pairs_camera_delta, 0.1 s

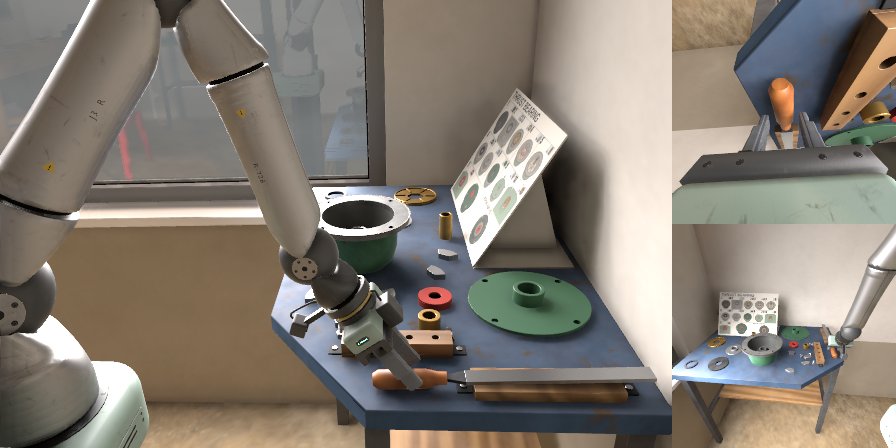R 105 202 797, 63 73 28, 8 -41 91, 42. Camera 553, -5 -91 -41

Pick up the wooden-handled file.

position x=+5 y=+13 z=+6 rotation rx=+0.1 ry=-0.1 rz=+0.0
